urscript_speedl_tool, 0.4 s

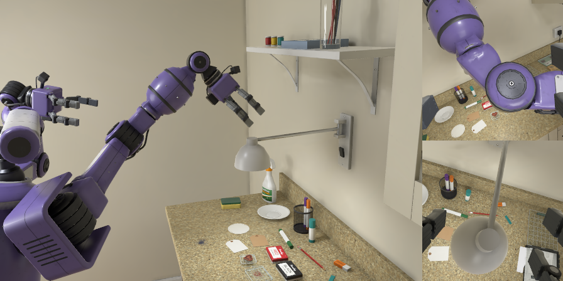R 116 267 1261, 65 75 6, 23 -12 -97, 107. L -392 200 1174, 97 21 -11, -12 5 -99, 128. Camera 1727, -1 27 96, 100 5 0

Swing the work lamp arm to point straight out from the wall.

speedl(in_tool([-0.043, -0.006, -0.123, 0.01, 0.00, 0.00]), a=5) # right
rq_move(0) # right
speedl(in_tool([0.000, 0.000, 0.000, 0.00, 0.00, 0.00]), a=5) # left
rq_move(0) # left
